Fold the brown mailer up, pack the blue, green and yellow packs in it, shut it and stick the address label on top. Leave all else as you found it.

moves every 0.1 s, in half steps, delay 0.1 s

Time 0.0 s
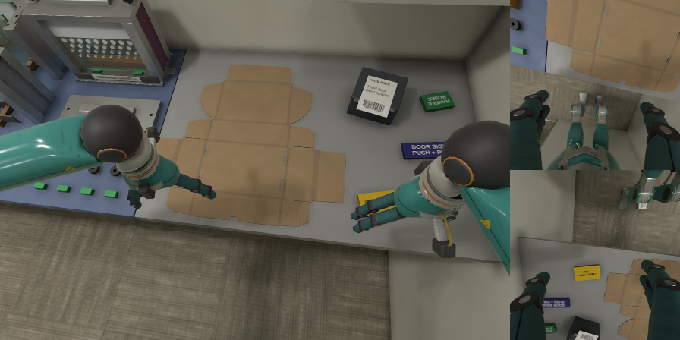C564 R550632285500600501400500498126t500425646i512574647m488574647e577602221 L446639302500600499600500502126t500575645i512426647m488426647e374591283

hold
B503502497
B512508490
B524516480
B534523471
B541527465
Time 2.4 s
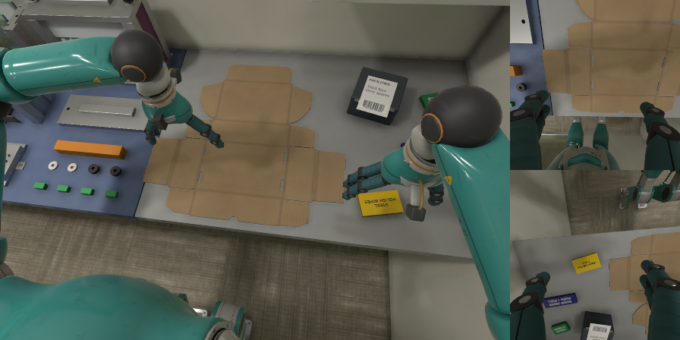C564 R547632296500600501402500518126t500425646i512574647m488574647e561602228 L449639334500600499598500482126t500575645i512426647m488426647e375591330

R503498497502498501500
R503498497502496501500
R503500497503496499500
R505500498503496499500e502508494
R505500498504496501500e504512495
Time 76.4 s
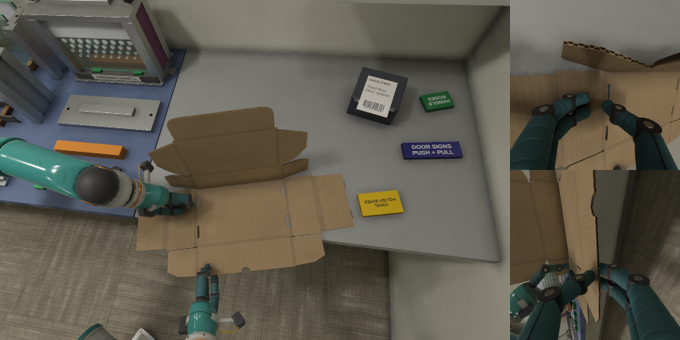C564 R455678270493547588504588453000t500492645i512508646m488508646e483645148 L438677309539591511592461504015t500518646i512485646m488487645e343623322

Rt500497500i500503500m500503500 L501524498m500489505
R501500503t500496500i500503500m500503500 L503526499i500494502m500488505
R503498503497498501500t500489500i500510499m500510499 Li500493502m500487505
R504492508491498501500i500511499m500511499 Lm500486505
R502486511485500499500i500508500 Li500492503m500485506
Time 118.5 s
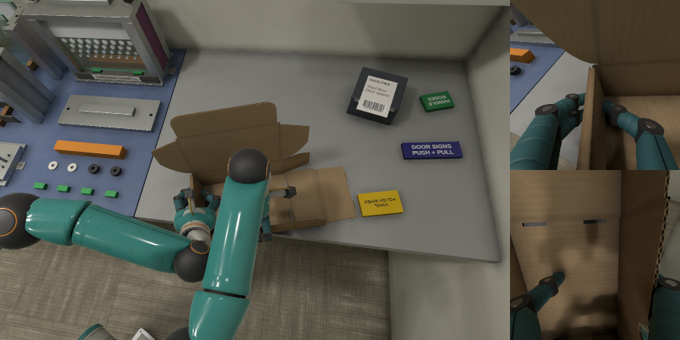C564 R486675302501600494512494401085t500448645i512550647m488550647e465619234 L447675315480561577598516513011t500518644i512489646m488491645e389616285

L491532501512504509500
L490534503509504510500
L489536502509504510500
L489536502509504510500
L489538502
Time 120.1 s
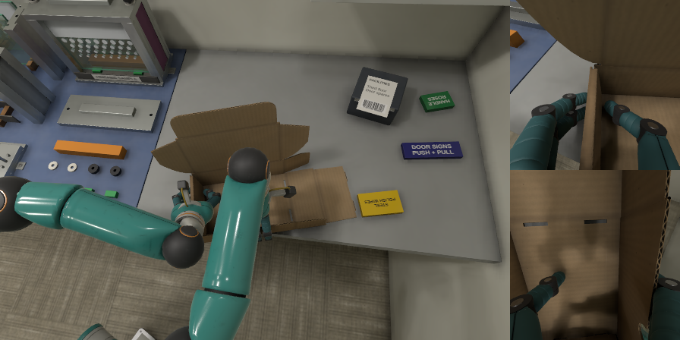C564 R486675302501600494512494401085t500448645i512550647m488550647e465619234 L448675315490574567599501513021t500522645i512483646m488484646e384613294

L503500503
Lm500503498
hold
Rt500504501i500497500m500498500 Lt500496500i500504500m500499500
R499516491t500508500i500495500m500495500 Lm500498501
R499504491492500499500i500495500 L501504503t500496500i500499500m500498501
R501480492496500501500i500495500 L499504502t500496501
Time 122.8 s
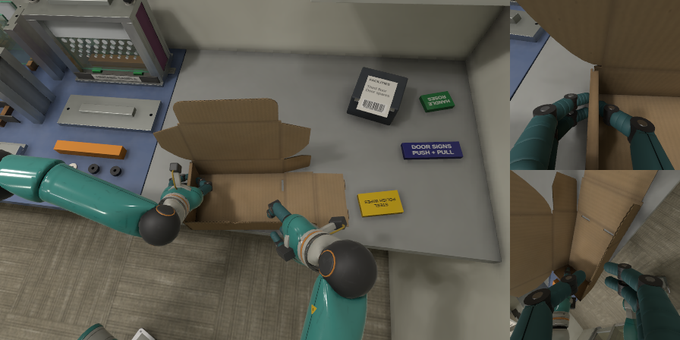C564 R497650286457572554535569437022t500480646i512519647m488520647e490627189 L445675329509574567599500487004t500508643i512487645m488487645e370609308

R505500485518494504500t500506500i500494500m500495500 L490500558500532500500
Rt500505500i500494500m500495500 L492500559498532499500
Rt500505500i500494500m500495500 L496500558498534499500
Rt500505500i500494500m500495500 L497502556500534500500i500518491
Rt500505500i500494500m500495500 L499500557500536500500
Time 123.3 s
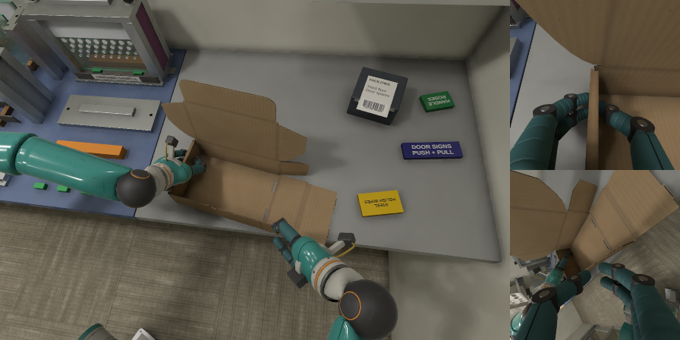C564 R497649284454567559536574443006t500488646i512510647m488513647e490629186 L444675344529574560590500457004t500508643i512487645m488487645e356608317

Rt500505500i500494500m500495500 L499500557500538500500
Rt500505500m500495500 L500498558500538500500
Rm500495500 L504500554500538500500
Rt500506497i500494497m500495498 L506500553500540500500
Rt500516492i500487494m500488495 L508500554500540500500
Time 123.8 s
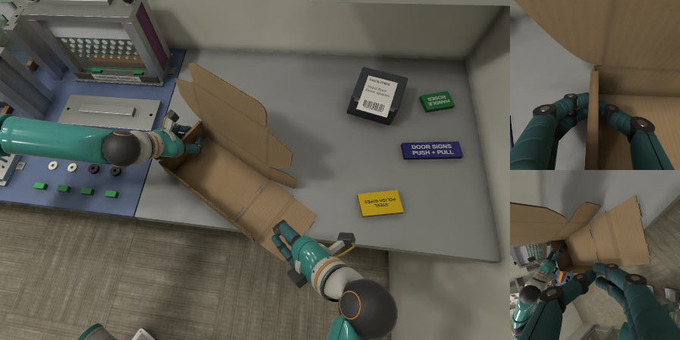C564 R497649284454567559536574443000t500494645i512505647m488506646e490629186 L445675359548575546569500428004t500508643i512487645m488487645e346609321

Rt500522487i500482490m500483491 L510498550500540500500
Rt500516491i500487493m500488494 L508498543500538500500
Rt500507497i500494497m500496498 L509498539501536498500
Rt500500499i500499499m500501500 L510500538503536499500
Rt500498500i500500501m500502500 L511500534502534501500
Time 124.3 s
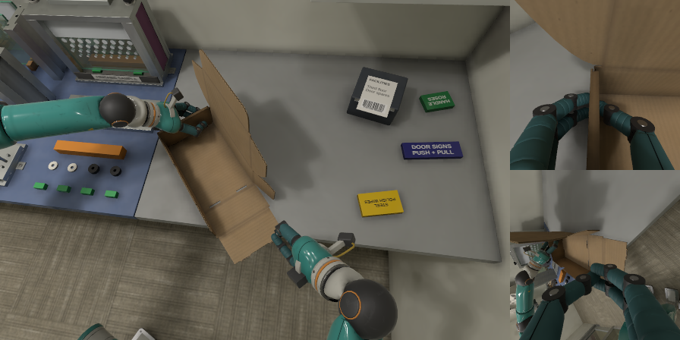C564 R497649284454567558536574443000t500497644i512503646m488504645e490629186 L447675371562574527540500408004t500508643i512487645m488487645e347616321

Ri500499500m500501500 L508500524503526499500
L506504513506518496500
R501500498 L501506509511510493500
L499508502514504490500
L496510501515500488500
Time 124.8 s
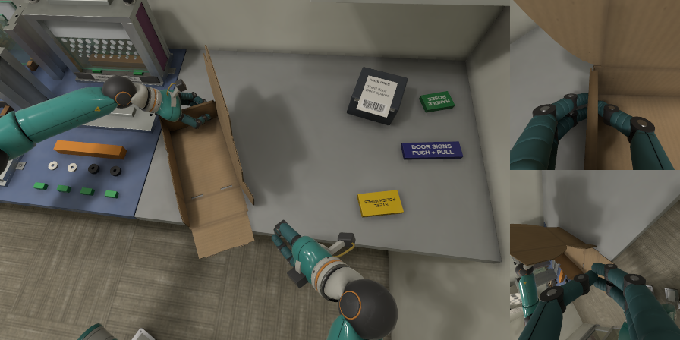C564 R498649284454567558536574443000t500496644i512503646m488505645e490629186 L449676375568570522526505404004t500508643i512487645m488487644e348622320

Rm500499500 L498510499516500486500
L498514499516502486500
L498516499515502488500
L498520499512502490500t500482490i500520490m500513496
L497518501508502490500
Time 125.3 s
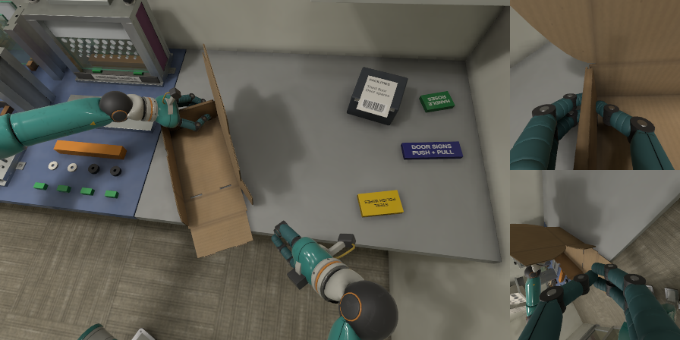C564 R497649284454567559536574443000t500495644i512503646m488505646e490629186 L449676375575559530527515405003t500507643i512486646m488488644e342623322

hold
Rt500501500
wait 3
Lt500483491i500522489
R501502504
hold
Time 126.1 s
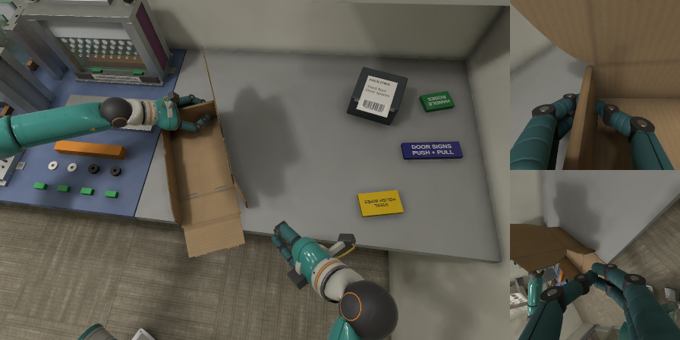C564 R497649284454567559536574443000t500496644i512503646m488505646e490629186 L449676375576557531527516405003t500507643i512486646m488488645e341624322

hold
hold
R500512517497506503500 L497518501
R499526533492512505500 L497522501
R496542554485520507500 L497526501
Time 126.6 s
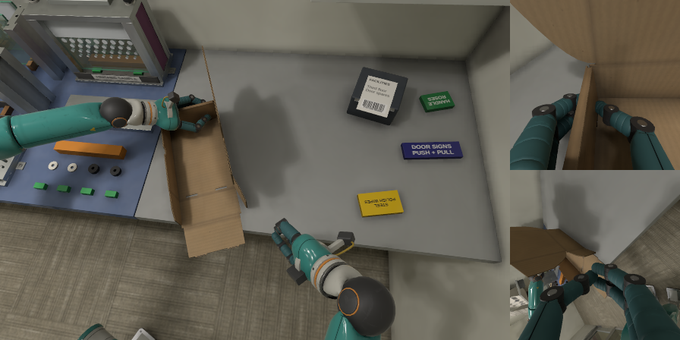C564 R497652288455568559531573439000t500496644i512503646m488505646e490630189 L449676375576557531527516405003t500507643i512486646m488488645e341624322

R495554566481526510500 L497530501
R491558573481530510500 L497534501
R489554572481530510500 L496536501t500481489i500518492m500515493
R478546573483528507500
R465540568485524505500
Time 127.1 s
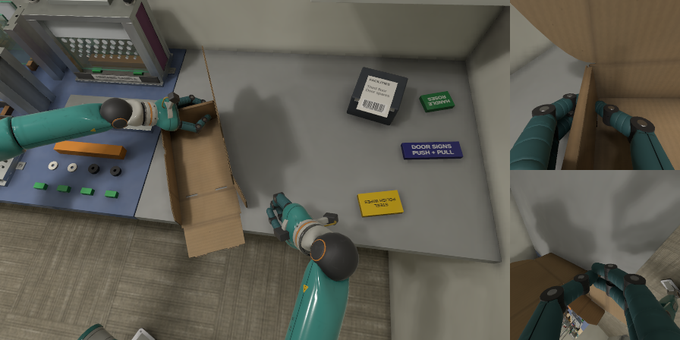C564 R494666306464574557507563423000t500496644i512503646m488505646e484632206 L449676375577556531527516405003t500507643i512485646m488488645e341624322

R445534552495516502500
R433528533503510499500
R431520509507514492500
R432510493509518486500
R435506487514510473500e516514449
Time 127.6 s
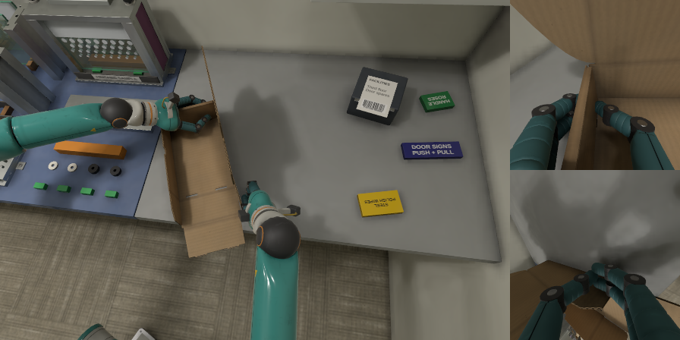C564 R476672312476574563498565424000t500496644i512503646m488505646e484637202 L449676375577556531527516405003t500507642i512485646m488487645e341624322

R438502488517500457500e511508464
R441500493514496450500e504504484
R446502504510498448500
R450502520505508451500i500498499
R458500534502518458500i500499499
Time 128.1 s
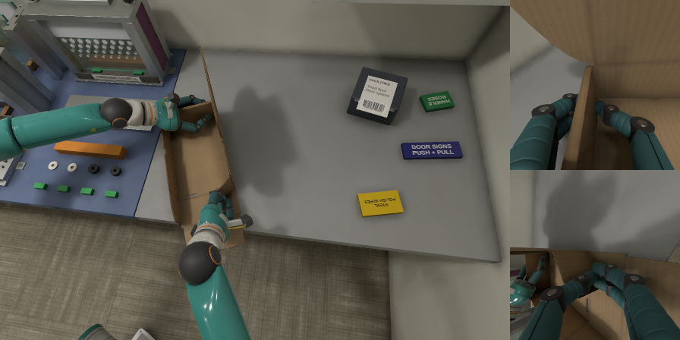C564 R462672311510569572527568431000t500496644i512503646m488505646e484640201 L449676375577556531527516405003t500506642i512485646m488487645e341624322

R467500545496524463500
R477500553489528466500
R486502557480532472500
R494504553476534479500e425464607
R501504549474534484500e424444598
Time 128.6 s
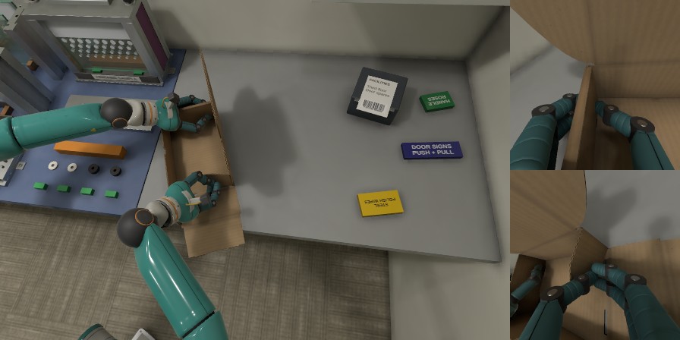C564 R456672324547568556524551417000t500496644i512504646m488505646e467637227 L449676375577556531527516405003t500507642i512485646m488487645e341624322

R509502546474534489500e419438590
R513502547482532491500e413452575
R513502552490524492500i500497500e411466564
R510502548494518494500i500498500e414472550
R509500533497510497500
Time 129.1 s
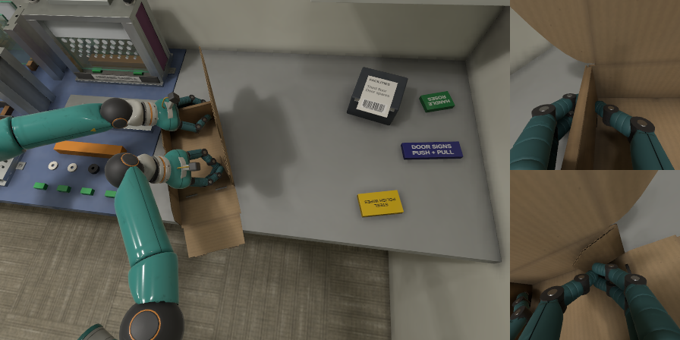C564 R458672336564570531504537407000t500496644i512504647m488505646e443625247 L449676375577556531527516405003t500507642i512485646m488487645e341624322

R507502517499504497500i500499499
R507504509
R504504506500500500500
Ri500498499
hold
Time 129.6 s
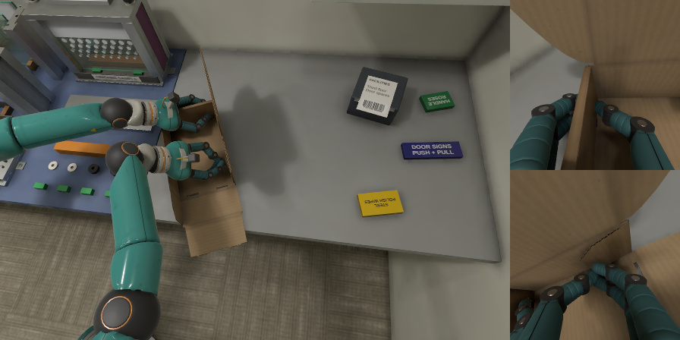C564 R459672337566570529503536407000t500496644i512504646m488505646e439624249 L449676375576556532527516405003t500506642i512485646m488487645e341624322

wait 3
Rt500501499
hold
Ri500497499
hold
hold
R503504499t500502500
R502504490501496503500
R497504473502488505500
R492504459504482506500
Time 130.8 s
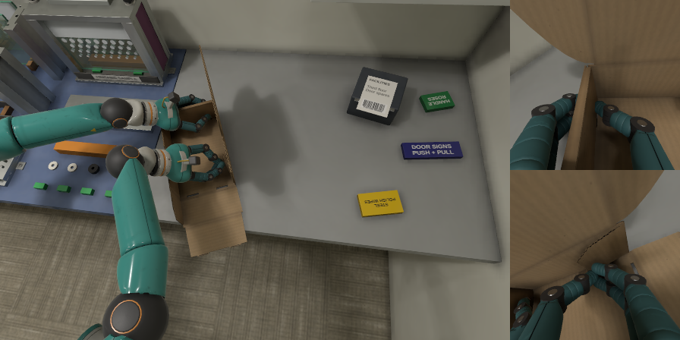C564 R458672334563570533506538408000t500496645i512504646m488505646e447625245 L449676375576556532527516405003t500506642i512485646m488487645e341624322

R491504454508478507500
R492504457516470510500
R495502454518470509500
R499502444515478505500
R500498436509484505500t500501499
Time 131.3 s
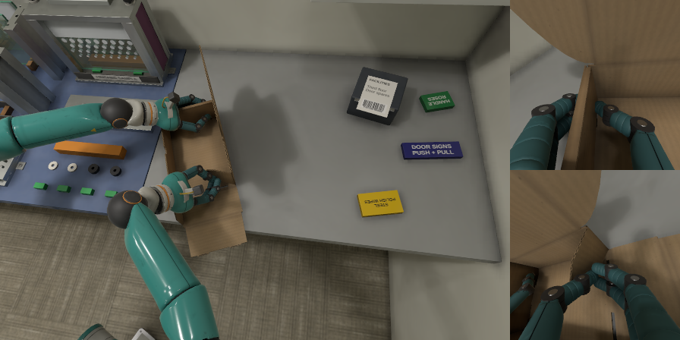C564 R456671321549567556525550417000t500496645i512504646m488505646e471627227 L449676375576556532527516405003t500506642i512485646m488487645e341624322

R499492432502490507500
R494480440495486513500i500498499
R483464458493478521500
R472450471491472524500
R464446476490470526500
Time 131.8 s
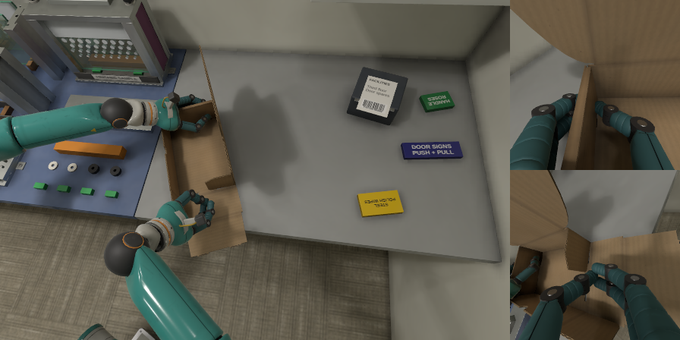C564 R452663305528574561532553421000t500496644i512504646m488505646e482622212 L449676375576556532527516405003t500506642i512485646m488487645e341624322

R452452480489476517500
R437462481488488504500
R423478483488498493500
R421500484490504488500
R425522490491504488500e455494565
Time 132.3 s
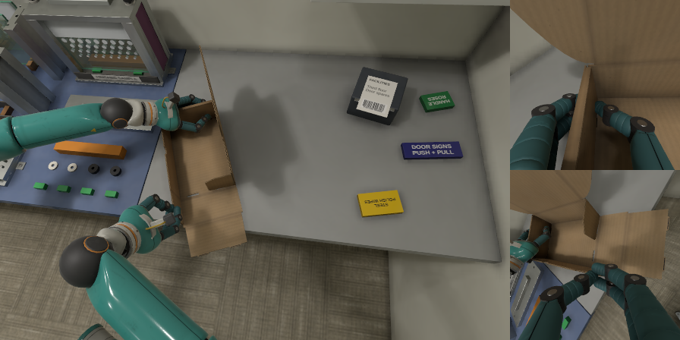C564 R434655299521580556539546420000t500496644i512504646m488505646e479616219 L449676375576556532527516405003t500506642i512485646m488487645e341624322

R433542497491504490500
R456556510492504499500
R483566524494502511500
R518562528498502518500
R554546522504502523500
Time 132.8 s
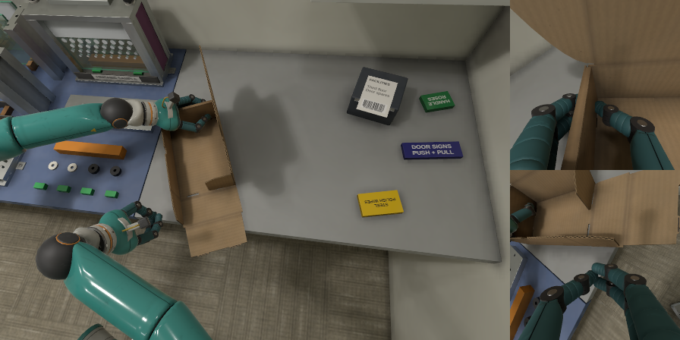C564 R426670302518584551534543416000t500496644i512504646m488505646e472623226 L449676375576556532527516405003t500506642i512485646m488487645e341624322

R577526517513506528500
R586514516520514533500
R576506530523524536500
R558504553524534540500
R536502570513530541500i500497500
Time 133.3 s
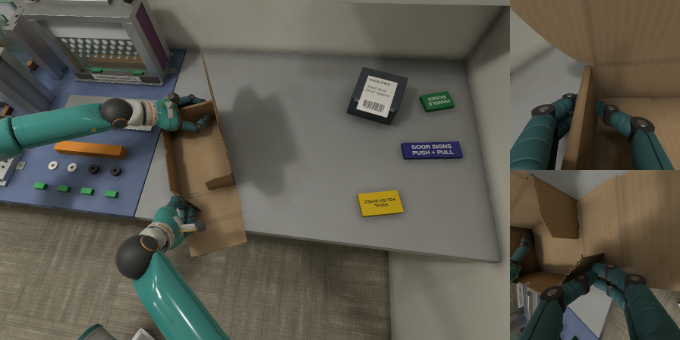C564 R444672309504578563503563422000t500496644i512504646m488505646e482632210 L449676375576556532527516405003t500506642i512485646m488487645e341624322

R520502581497514537500t500504499i500496499m500497499
R497502584490494528500t500505499i500495498
R472502573490476516500i500494498
R459502553494468506500t500503499i500497498m500498499
R461502533498468499500t500502499
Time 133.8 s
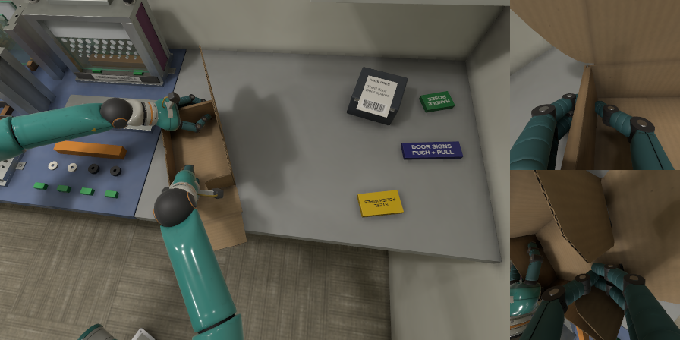C564 R440673328481580556497557418000t500497645i512503647m488505646e472632224 L449676375576556532527516405003t500506642i512485646m488487645e341624322

R472502518501476498500
R488502509500488500500t500501500i500499499m500499500
L496534499
R497504503500500500500
hold
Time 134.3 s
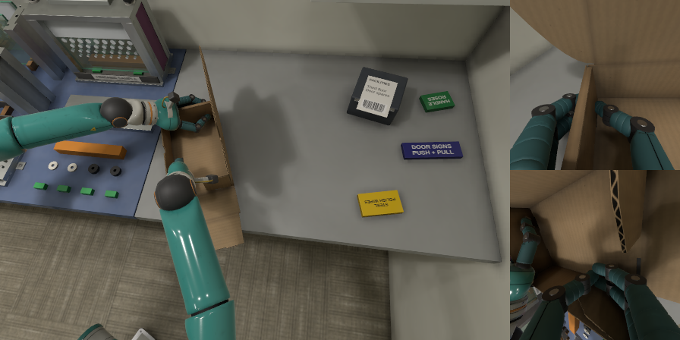C564 R437672330476581554507557418000t500497645i512504646m488505646e470632227 L449676375577556531526516405003t500506642i512485646m488487645e341625322

R497504501t500500499m500499500
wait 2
Rt500502499i500498499m500498499
R504504499500506500500t500501500i500499500m500500499
R517504493499520502500t500489502i500510501m500511501
R537504481499532504500t500478502i500519501m500524501e525494473
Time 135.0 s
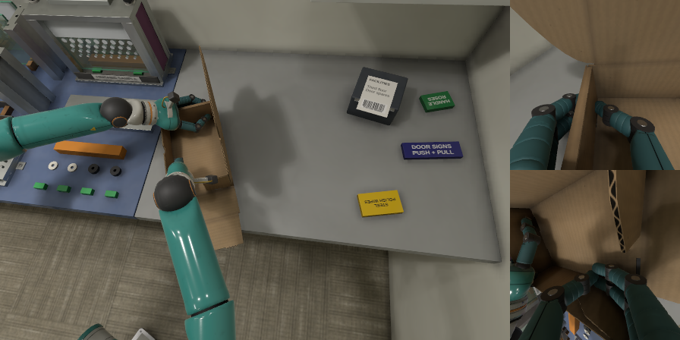C564 R438672329479580556501557418000t500494645i512506647m488507646e471632225 L449676375577556531526516405003t500506642i512485646m488487645e341625322

R552502461501534504500t500475501i500524500m500528501
R555500443501526503500t500476500i500522500m500523500
R547500430501512498500t500485499i500516499
R532500422498496487500i500514500m500505500
R511494428494480468500i500512500
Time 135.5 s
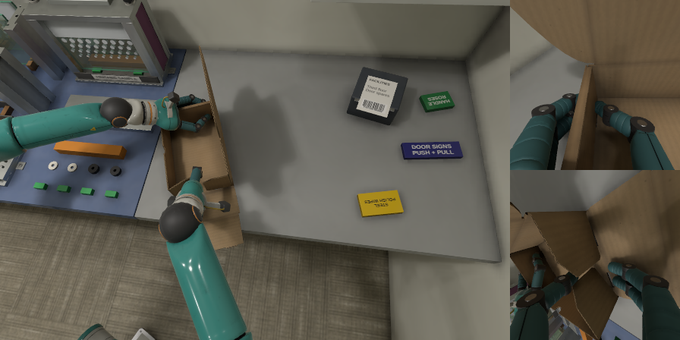C564 R450672315490579560486558420051t500464646i512529646m488535647e483631209 L449676375577556531526516405003t500506642i512485646m488487645e341625322

R493488436490466450500i500511501m500501500
R483484441487458436500i500506500
R479482441482454432500i500499500
R476480442478452432500i500496500
R478482443471452434500e488444534
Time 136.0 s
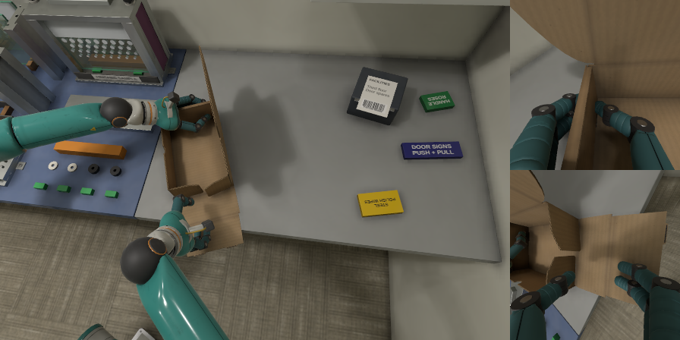C564 R447667295518584551550537421057t500463646i512539647m488536647e485619208 L449676375577556531526516405003t500506642i512485646m488487645e341625322

R479490446465456438500e480446544
R480500448460458441500
R483514452453460447500
R486530463447462451500
R486554484446460455500
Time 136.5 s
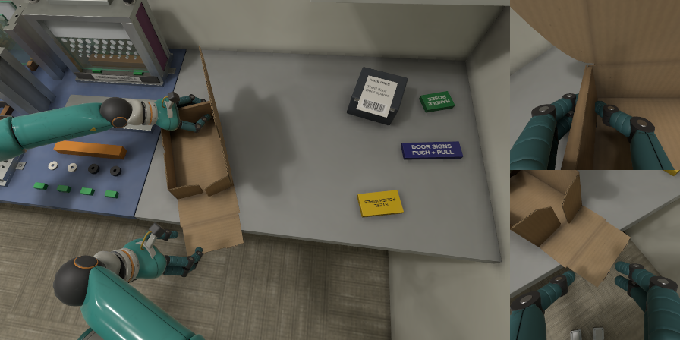C564 R442668280547582531581473447056t500463646i512537647m488536647e477609222 L449676375577556531526516405003t500506642i512485646m488487645e341625322

R490562503452462461500
R501550509466474475500
R513530511479484486500
R530514511
R536504511500500500500
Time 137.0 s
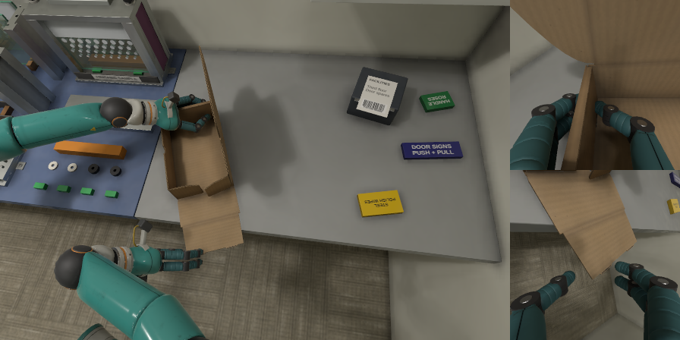C564 R443679281560577521580445477056t500463646i512537647m488536647e469612230 L449676375577556531526516405003t500506642i512485646m488487645e341625322

R531498507508504503500
R523488502519512507500
R512472496539522516500
R503464492553530523500
R499468496559532530500
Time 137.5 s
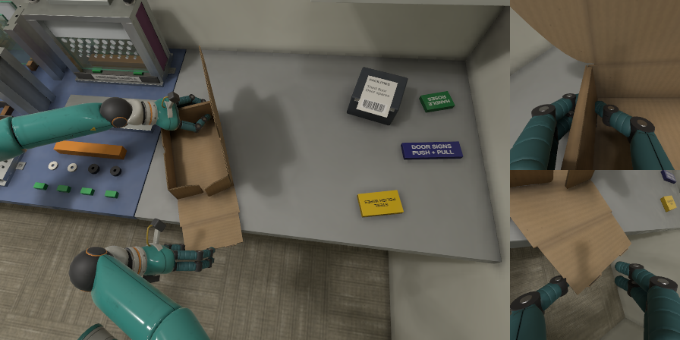C564 R449674281556577530580459456057t500462646i512537647m488536647e477611221 L449676375577556531526516405003t500506642i512485646m488487645e341625322

R497474503562530535500t500501500e535512445
R495478509562528539500
R495480515561524543500
R493478525555520548500
R493472538548514543500
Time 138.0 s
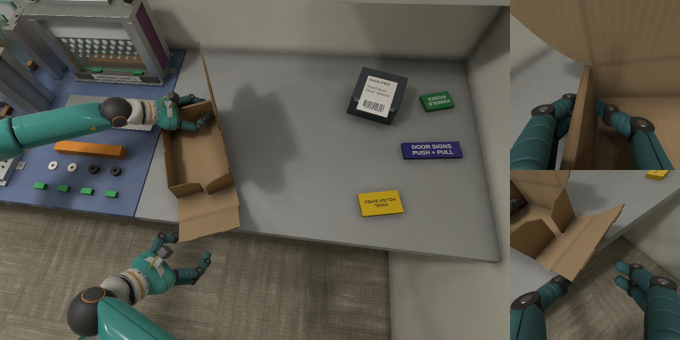C564 R447666284537568563565529430055t500464645i512537647m488536647e486618205 L449676375577556530526516405003t500506642i512484646m488487644e341625322

R498470546536508530500
R509472552522506514500e499500502
R521472552509506499500
R527476548501506492500t500498500
R526484539499504491500
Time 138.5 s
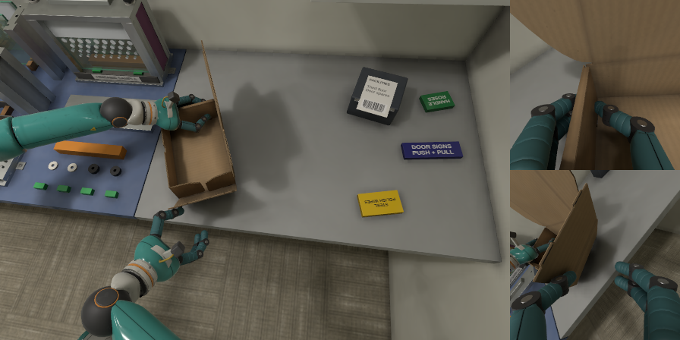C564 R450657297535559573557548433055t500464645i512537647m488536647e486618206 L449676375577556531527516405003t500506642i512484646m488487644e341625322

R520492526498502493500
R510498512t500498500
hold
Rt500498500
hold
hold
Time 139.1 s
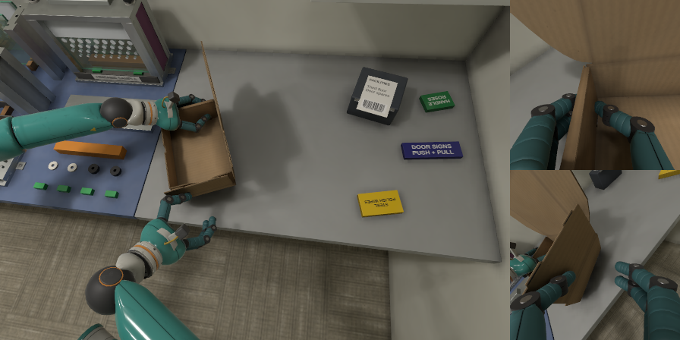C564 R452656300537558572558546433056t500463645i512537647m488536647e485617207 L449676375577556531527516405003t500506642i512484646m488487644e341625322

R501502503498500499500
R501504504
hold
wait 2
R510500512498502499500
R522498523495502496500t500498501
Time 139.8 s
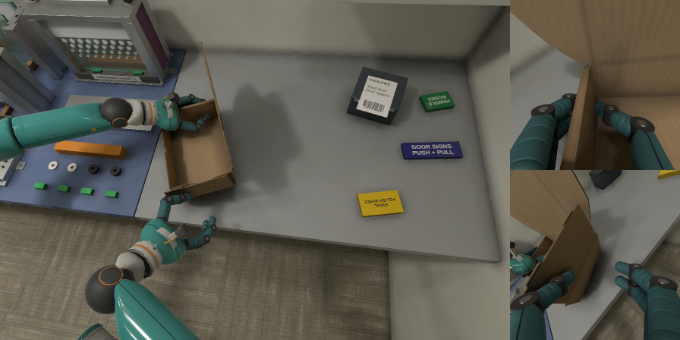C564 R452656300538559572558545432056t500463645i512537647m488536647e485617208 L449676375577556531527516405003t500506642i512484646m488487644e341625322

R533494533494504494500
R538492541490508492500
R535492549488512491500
R525492554486514491500t500499500e467480556
R511498557484516492500
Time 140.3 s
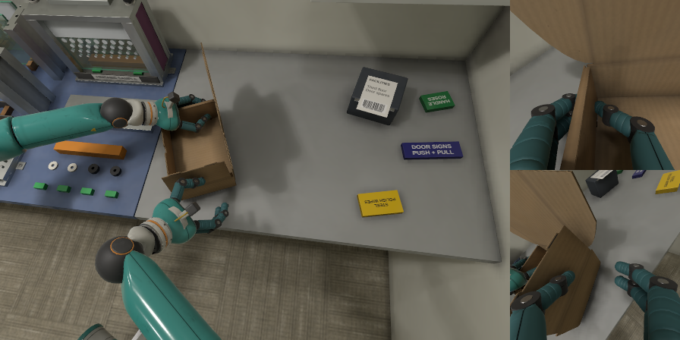C564 R461653312548562562554534423057t500462646i512537647m488536647e480613217 L449676375577556531527516405003t500506642i512484646m488487644e341624322

R502504560482518491500
R495516560477522492500t500497500
R492526557474526495500t500496500
R492534546474528497500t500496500
R493538531475526499500t500496500
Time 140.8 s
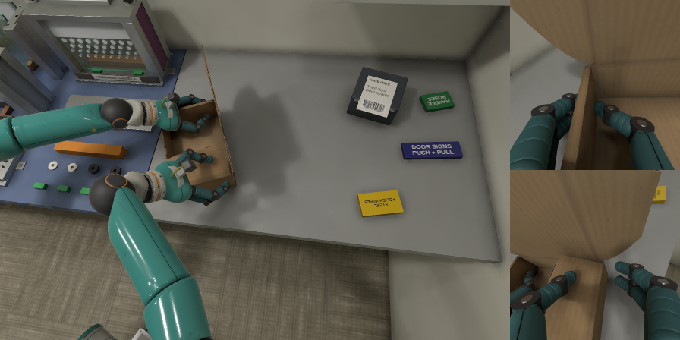C564 R461656324562569539540516410056t500463645i512537647m488536647e459613239 L449676375576556532527516405003t500506642i512484646m488487644e341624322

R497540520478520503500
R500540511483514505500
R502538505488508509500
R503534503492504510500t500500501
R503528503495502509500t500501501
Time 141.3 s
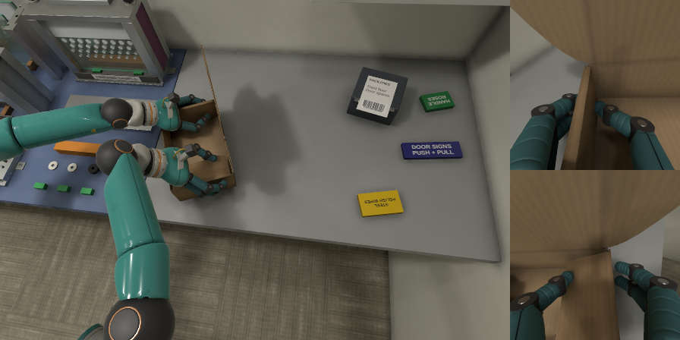C564 R460666327562576518526502403059t500460645i512537647m488536647e447617246 L449676375576556532527517405003t500506642i512484646m488487644e341624322

R501522503496500505500
R501514503497500503500t500502500
hold
Rt500502500
Rt500502500
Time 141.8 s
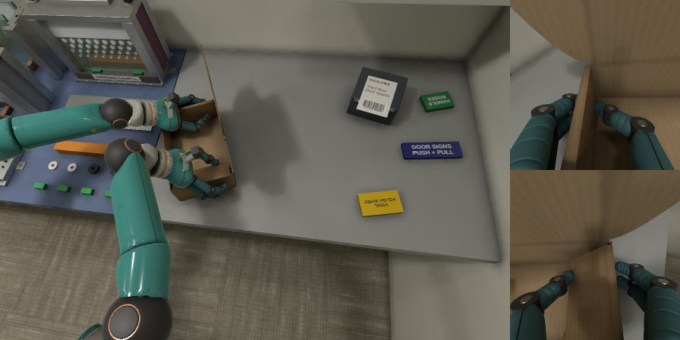C564 R459669327560579516525500403057t500462646i512536647m488536647e446618247 L449676375576556532527517405003t500506642i512484646m488487644e341624322

Rt500501500i500496500m500496500
R503508503i500495500m500495500
R503510503499500502500t500500499i500495500m500495500
R502514501499500504500i500495500m500495500
R502514501498500506500i500495500m500494500
R502516501498500506500i500495500m500494500
R504514501498500506500i500498500m500499500
